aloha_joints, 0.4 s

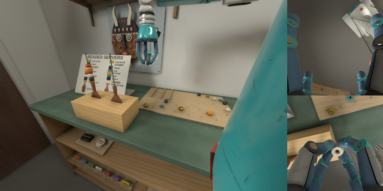R joints 77 88 -70 108 -78 88 76, 417 -409 1054, -1 -1 -100, -77 64 0, 14, tips 0 -10 124, 15 0 124, 0 17 124, -13 0 123. L joints 112 49 -67 78 -65 111 -30, 454 161 1274, 0 0 -100, 0 -100 0, 126, tips 0 73 123, 73 0 123, 0 -73 123, -73 0 123. Torso joints 477. Base. Head -49 26. Camera 137 -69 1102, 59 -68 -44, -75 -66 0
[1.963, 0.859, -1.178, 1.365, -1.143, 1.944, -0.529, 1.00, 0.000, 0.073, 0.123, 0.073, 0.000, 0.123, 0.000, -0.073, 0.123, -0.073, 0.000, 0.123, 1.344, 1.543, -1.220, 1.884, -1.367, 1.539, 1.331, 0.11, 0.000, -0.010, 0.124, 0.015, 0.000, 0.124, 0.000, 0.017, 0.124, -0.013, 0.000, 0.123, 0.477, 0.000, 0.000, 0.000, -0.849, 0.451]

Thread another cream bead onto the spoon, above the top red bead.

[1.963, 0.859, -1.178, 1.364, -1.143, 1.944, -0.530, 1.00, 0.000, 0.073, 0.123, 0.073, 0.000, 0.123, 0.000, -0.073, 0.123, -0.073, 0.000, 0.123, 1.489, 1.276, -1.186, 1.649, -1.365, 1.692, 1.229, 0.00, 0.000, 0.000, 0.118, 0.001, 0.000, 0.117, 0.000, 0.002, 0.117, -0.003, 0.000, 0.117, 0.477, 0.000, 0.000, 0.000, -0.849, 0.450]
